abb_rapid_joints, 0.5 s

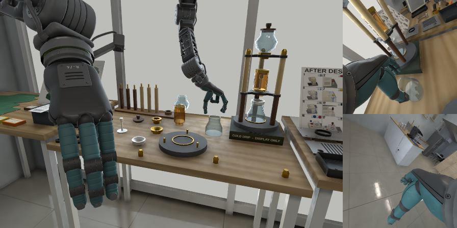R joints 25 34 -45 77 20 -45 38, 592 -263 988, 0 0 -100, 100 0 0, 96, tips 15 -12 123, 21 106 124, 4 106 125, -13 107 122. L joints -44 13 -16 99 -45 -66 120, 125 311 856, 1 2 -100, -25 -97 -2, 68, tips 15 -5 124, 24 -88 126, 6 -88 125, -10 -40 66. Torso joints 660. Base. Camera 859 -290 1146, -84 44 -32, 46 89 1
T_ROB_R: MoveAbsJ [24.7,34.0,-44.7,76.7,19.7,-45.1,38.4], vmax, fine, tool0;
T_ROB_R: g_MoveTo 96.0;
T_ROB_R: Set_thumb [14.9,-12.0,123.1];
T_ROB_R: Set_index [21.1,105.7,124.2];
T_ROB_R: Set_middle [3.9,106.3,125.3];
T_ROB_R: Set_ring [-12.6,106.7,121.6];
T_ROB_L: MoveAbsJ [-44.3,12.6,-16.1,98.7,-45.4,-65.8,120.2], vmax, fine, tool0;
T_ROB_L: g_MoveTo 68.1;
T_ROB_L: Set_thumb [14.7,-5.2,124.5];
T_ROB_L: Set_index [23.5,-88.5,125.5];
T_ROB_L: Set_middle [5.9,-88.1,124.9];
T_ROB_L: Set_ring [-10.0,-40.2,65.8];
Set_torso [659.5];
Set_base [0.0,0.0,0.0];

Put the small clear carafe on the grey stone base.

T_ROB_L: MoveAbsJ [-41.0,11.6,-16.0,92.3,-46.1,-63.5,121.8], vmax, fine, tool0;
T_ROB_L: g_MoveTo 58.2;
T_ROB_L: Set_thumb [14.7,-10.2,124.4];
T_ROB_L: Set_index [23.5,-84.5,125.5];
T_ROB_L: Set_middle [5.9,-83.1,124.9];
T_ROB_L: Set_ring [-9.9,-40.2,65.9];
Set_base [0.1,0.1,0.0];
